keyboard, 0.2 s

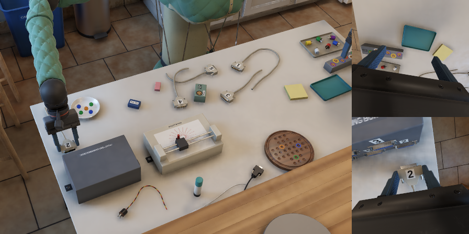R -314 1241 936, 14 94 -31, -90 -1 -44, 54. L 751 1082 1313, 0 100 0, -89 0 -46, 110. Camera 1283, 4 75 66, 100 -5 0

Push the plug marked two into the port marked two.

R> d2 f1 s6 x10
